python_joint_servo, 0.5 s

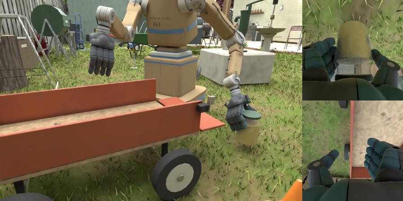R joints 73 -6 63 -9 -103 -40, 745 -21 488, 22 -10 -97, 48 88 2, 89, tips 0 -60 181, 43 56 184, 14 56 184, -14 56 184, -43 56 184. L joints -16 37 84 -7 -35 -4, 264 654 167, 31 50 -81, -86 52 0, 110, tips 0 73 180, 43 -63 183, 14 -63 183, -14 -64 183, -43 -63 183. Torso joints 111. Camera 1434 792 681, -78 -53 -34, -57 82 0
right.servo_j([1.272, -0.099, 1.093, -0.155, -1.795, -0.698])
right.gripper.move(0.089)
right.move_thumb(0.000, -0.060, 0.181)
right.move_index(0.043, 0.056, 0.184)
right.move_middle(0.014, 0.056, 0.184)
right.move_ring(-0.014, 0.056, 0.184)
right.move_little(-0.043, 0.056, 0.184)
left.servo_j([-0.283, 0.648, 1.467, -0.120, -0.617, -0.074])
left.gripper.move(0.110)
left.move_thumb(0.000, 0.073, 0.180)
left.move_index(0.043, -0.063, 0.183)
left.move_middle(0.014, -0.063, 0.183)
left.move_ring(-0.014, -0.064, 0.183)
left.move_little(-0.043, -0.063, 0.183)
torso.move(0.111)

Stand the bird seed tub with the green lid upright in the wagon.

right.servo_j([1.272, -0.099, 1.092, -0.154, -1.794, -0.698])
right.gripper.move(0.090)
left.servo_j([-0.322, 0.685, 1.543, -0.100, -0.658, -0.058])
left.gripper.move(0.095)
left.move_thumb(0.000, 0.045, 0.181)
left.move_index(0.043, -0.051, 0.183)
left.move_middle(0.014, -0.051, 0.183)
left.move_ring(-0.014, -0.051, 0.183)
left.move_little(-0.043, -0.051, 0.183)
